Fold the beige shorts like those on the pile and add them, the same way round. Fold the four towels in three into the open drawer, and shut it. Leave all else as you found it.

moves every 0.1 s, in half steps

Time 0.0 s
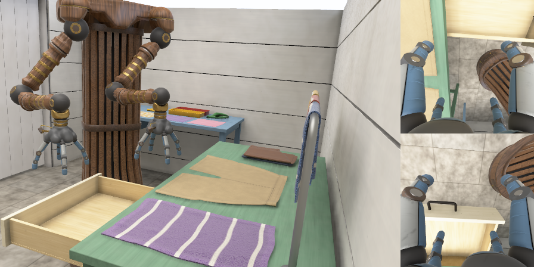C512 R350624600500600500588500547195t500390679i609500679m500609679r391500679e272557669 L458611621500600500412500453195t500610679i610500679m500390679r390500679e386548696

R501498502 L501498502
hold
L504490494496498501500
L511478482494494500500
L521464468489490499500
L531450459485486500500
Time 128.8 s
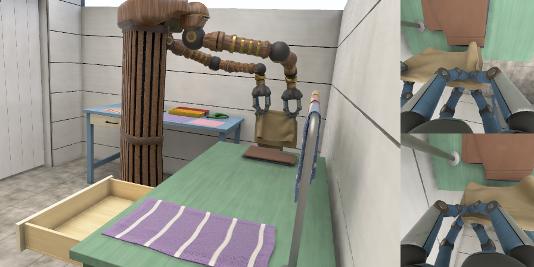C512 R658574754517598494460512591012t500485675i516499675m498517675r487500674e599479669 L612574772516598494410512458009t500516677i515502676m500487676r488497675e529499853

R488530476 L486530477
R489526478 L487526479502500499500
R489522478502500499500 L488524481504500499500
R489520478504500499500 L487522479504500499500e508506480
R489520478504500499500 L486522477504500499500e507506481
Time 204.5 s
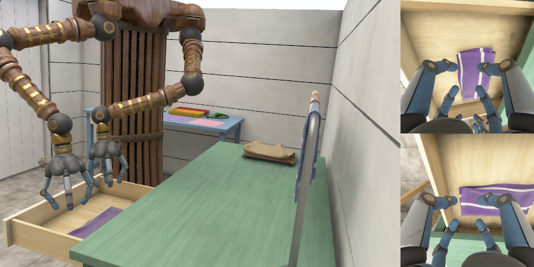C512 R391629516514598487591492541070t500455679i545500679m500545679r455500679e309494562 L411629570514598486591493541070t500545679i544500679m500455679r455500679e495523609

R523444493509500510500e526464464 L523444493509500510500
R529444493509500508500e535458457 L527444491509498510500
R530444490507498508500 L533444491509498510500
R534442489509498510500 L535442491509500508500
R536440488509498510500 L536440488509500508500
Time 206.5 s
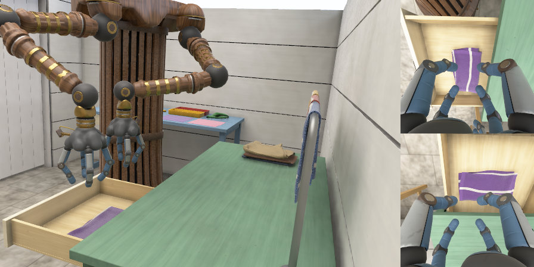C512 R410603510501600500590499544070t500455679i545500679m500545679r455500679e327476543 L429603565501600500590500544070t500545679i544500679m500455679r455500679e520512610

R505498503 B507497543
B509496554
B511496563
B512496569
L499498504 B512495571
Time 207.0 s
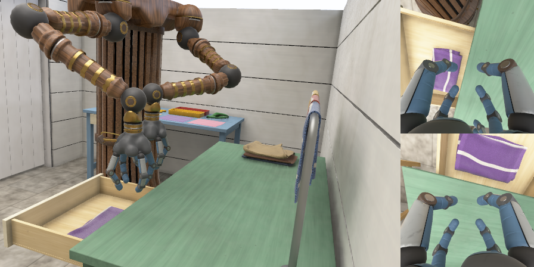C512 R454603505500600500577499563070t500455679i545500679m500545679r455500679e361476521 L459603563500600500578500563070t500545679i544500679m500455679r455500679e536512626

B511495570
B511496567
B510497560
B508497550
B506497538
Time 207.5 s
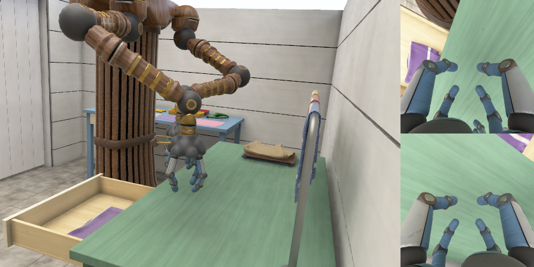C512 R495603511500600500561500579070t500455679i545500679m500545679r455500679e404476505 L488603568500600500562500579070t500545679i544500679m500455679r455500679e549512648

B504498524
L496498501500500500500
hold
hold
hold
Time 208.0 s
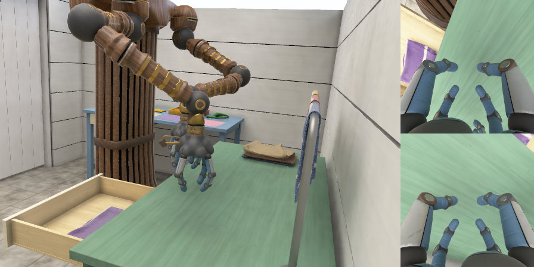C512 R499603512500600500559500581070t500455679i545500679m500545679r455500679e412476503 L491603569500600500559500580070t500545679i544500679m500455679r455500679e551513652

hold
hold
hold
hold
R499496503 L499498503i501500500
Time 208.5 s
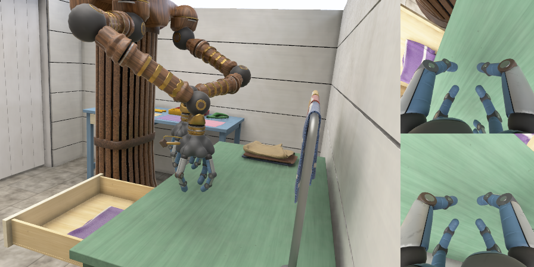C512 R500603512500600500559500581070t500455679i545500679m500545679r455500679e412476503 L491603569500600500559500581070t500545679i544500679m500455679r455500679e551513653

R504496499501500497500t500494500i506500500m500506500r494500500 L506496500496498499500t500506500i506500500m500494500r494500500
R509494495503500495500t500493500i507500500m500507500r493500500 L516494497494496500500t500508500i508500500m500493500r492500500
R510492493504500492500 L520492498491496499500m500493500r493500500
R510492491503502491500 L522492497491496499500t500503500
R511492490503502491500 L522492495491496499500
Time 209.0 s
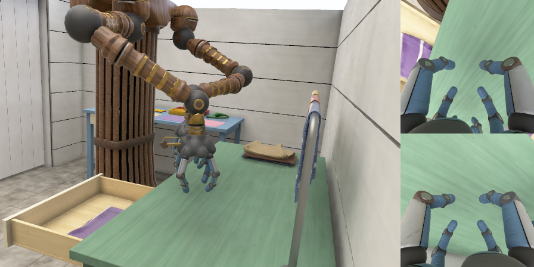C512 R503602510506600503560494580084t500448679i552500679m500552679r448500679e409477503 L496602567501600494557505582085t500552679i552500679m500448679r448500679e554513656

R513490489503500491500i501500500 L523490493489496499500
R515490489505500490500 L525490494489496499500
R515490489505502490500 L527490493489494497500
R515490487505502490500 L529490493489494497500e516496518
R517488486505500488500 L529490493487494498500e517496520
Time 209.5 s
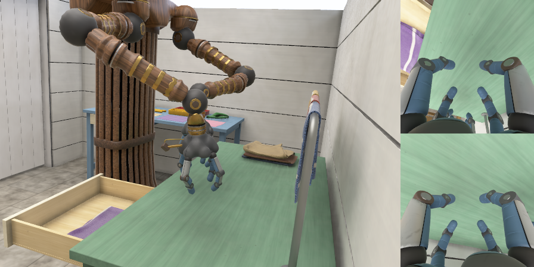C512 R508599506515599508559485579084t500448679i552500679m500552679r448500679e405480504 L504599564503599484553513584085t500552679i552500679m500448679r448500679e558512661

R517488486505500488500 L531490492487494498500e516498522
R517488486505502488500 L533490491487494498500e514502523
R518488484506502487500 L533488491485494499500e514504525
R520488483506500487500 L533488491485492499500e514504525
R520488483506500487500 L535488491485492499500
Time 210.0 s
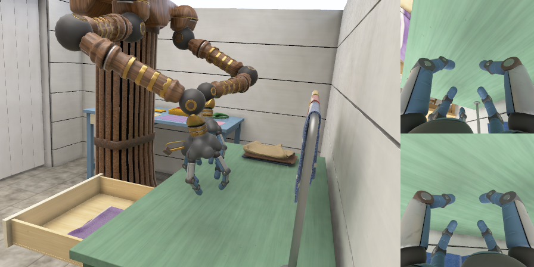C512 R513597501526596513557474578084t500448679i552500679m500552679r448500679e401483505 L513597561506596471547523585085t500552679i552500679m500448679r448500679e563513668

R520488483506502486500 L537490490485494499500
R519486481506502486500e491520505 L537488490484494497500
R520486483506502486500 L535488491484492497500
R522486483506502486500 L537488490485492499500
R522488483506502486500 L539488490485492499500
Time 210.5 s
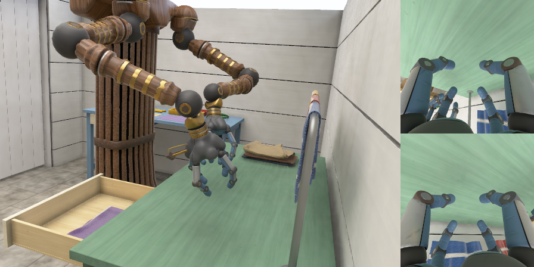C512 R520593495539590519554462575084t500448679i552500679m500552679r448500679e398489507 L524594557509590459542534584085t500552679i552500679m500448679r448500679e566515676

R522488483506502486500 L541486489482492497500e508506525
R522488483506500486500 L539488490482492497500e508506525
R524486482508500485500 L539488490482492497500
R522486483508502485500 L539488490482492497500
R522488483506502486500 L541486489482492497500
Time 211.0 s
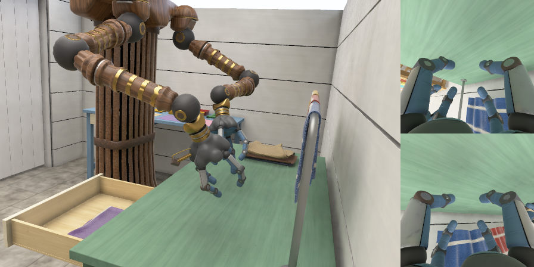C512 R526590490550583524549450571084t500448679i552500679m500552679r448500679e398498509 L535590552515583446537546581085t500552679i552500679m500448679r448500679e568518684

R521486481506502486500 L539488490482492497500
R522488483506502486500 L539488490484492497500
R522486483505502484500e515532508 L536488488485494499500e499512517
R524486482507502483500 L538488488483492499500e499512517
R522488483508502485500 L539486490482492497500
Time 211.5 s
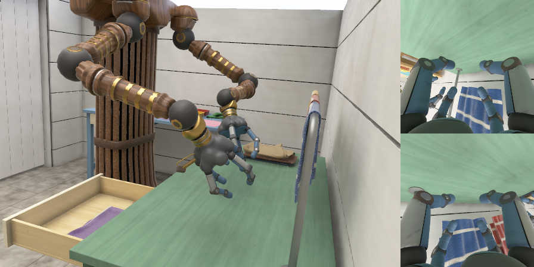C512 R533587484562573529542438567084t500448679i552500679m500552679r448500679e400507511 L546587548520573435532557575085t500552679i552500679m500448679r448500679e568522690

R522488483506502486500 L537488490482492497500
R522488483506502486500 L539488490482492497500
R520488483506502487500 L536488488484492497500
R520488485506500487500 L535488491484492497500
R520488485506500486500 L535490491485494499500
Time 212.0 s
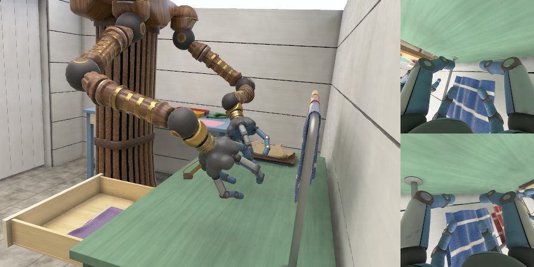C512 R540584479570563533534430563084t500448679i552500679m500552679r448500679e405515514 L556584544527563427528567568085t500552679i552500679m500448679r448500679e566528695

R520488485506502486500e531520505 L535488491485494499500
R520488485505502488500 L532488490484494497500
R518488486505502488500 L530490490484492497500e486518502
R517488486505502488500 L531490492487492498500e488516502
R517490486505502488500 L529488493487494498500
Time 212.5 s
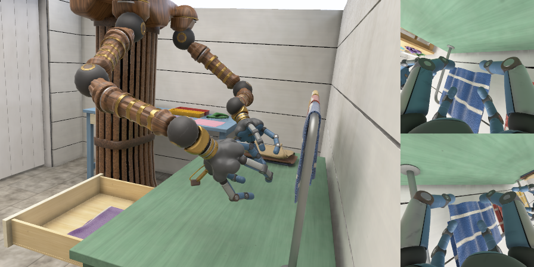C512 R545581474578553535526423558084t500448679i552500679m500552679r448500679e411520515 L566581540532553421525575561085t500552679i552500679m500448679r448500679e563533698

R517490488505502490500 L529490493487494498500
R515490489505502490500 L527492493487494498500
R516490491505502490500 L525490494489494497500
R513492489503502491500 L523492495489496499500
R512490492503500491500 L521492493489496499500
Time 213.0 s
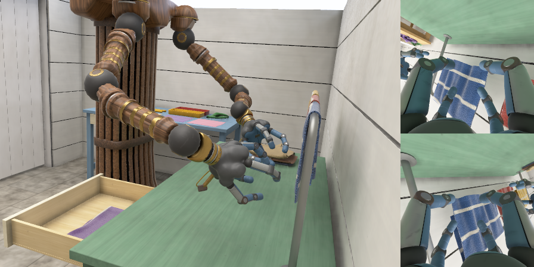C512 R550579470582544536519418554084t500448679i552500679m500552679r448500679e419523517 L574579537537544418523581554085t500552679i552500679m500448679r448500679e559539699

R512490492504500492500 L522492495491494497500
R513492494504502492500 L518494496491496497500
R509494495502502493500 L516492497491496499500
R504496499 L508496499
R501494502 L501496502
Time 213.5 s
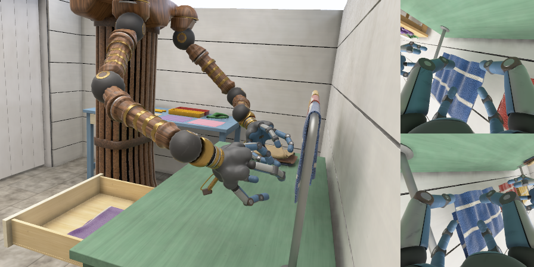C512 R553578468585538537515416552084t500448679i552500679m500552679r448500679e424524517 L578578536540539417523584550085t500552679i552500679m500448679r448500679e555543699

hold
hold
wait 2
R499502504 L501502502
R499514504e514512498 L499516503e506508494
R499530503e514528498 L499532503e506526494
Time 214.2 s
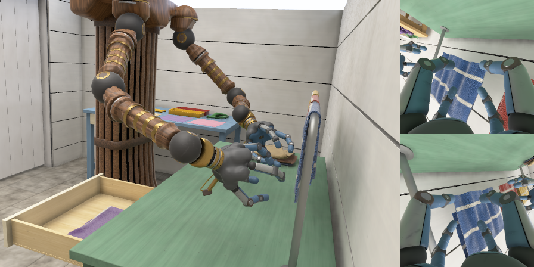C512 R553579468585538537515416552084t500448679i552500679m500552679r448500679e424525517 L578580536540538417523584550085t500552679i552500679m500448679r448500679e556544699

R499544503e516540499 L499544503e500542494
R499548503e520542502 L499548503e496544495
R497542505e515540501 L499542503e498540494
R497534505e513538500 L499536504e501538496
R497530505e512536498 L499532504e503536495
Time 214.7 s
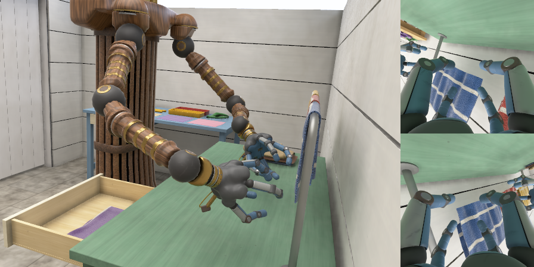C512 R552592468585538537515416552084t500448679i552500679m500552679r448500679e425537517 L578592536540538417523584550085t500552679i552500679m500448679r448500679e555555699

R499524503e510532497 L499524504e506532494
Re510518497 L499510503e506516494
R499498503
hold
hold
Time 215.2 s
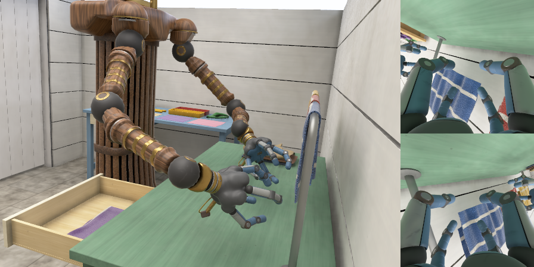C512 R552595468585538537515416552084t500448679i552500679m500552679r448500679e424541517 L578595536540538417523584550085t500552679i552500679m500448679r448500679e556560699

hold
R507498502 L508498499
R515498501 L516496497
R520498502 L520494496
R518498503 L518496496
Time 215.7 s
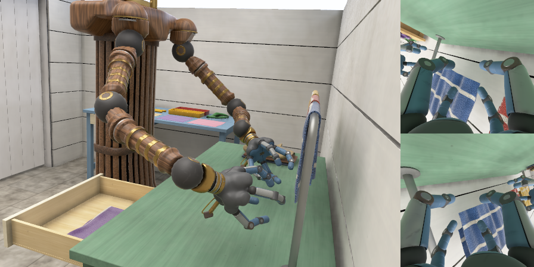C512 R555595468585538537515416552084t500448679i552500679m500552679r448500679e427541517 L581595535540538417523584550085t500552679i552500679m500448679r448500679e557558698

R516496503500500500500 L516496497
R516496503 L515494495
R518496505 L515494495
R516498503 L516498497
R516498505 L514498498
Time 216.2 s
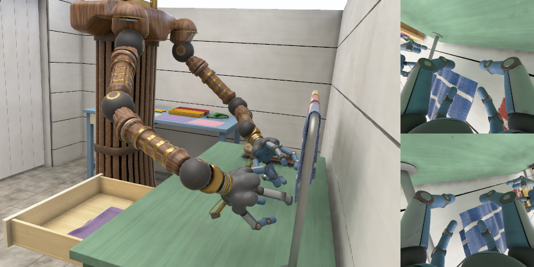C512 R560595468585538537515416552084t500448679i552500679m500552679r448500679e433540517 L585594533540538417523584550085t500552679i552500679m500448679r448500679e558556696

R514498506 L514496498
R514496506 L514496498
R515496508 L514498498
R515496508 L513498496
R515496508 L513498496
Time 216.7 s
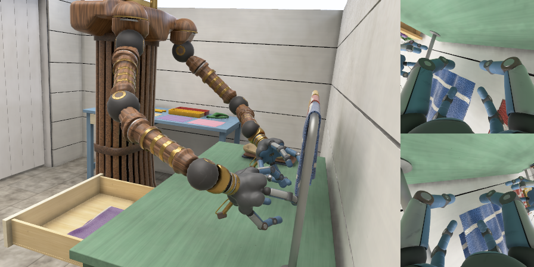C512 R565596469585538537515416552084t500448679i552500679m500552679r448500679e437540517 L589594531540538417523584550085t500552679i552500679m500448679r448500679e559555694

R516496510 L510496493
R516496510e529490499 L507496489
R514498510 L506498487
R514496512 L504498486e502486474
R515496514 L503498484e502484472
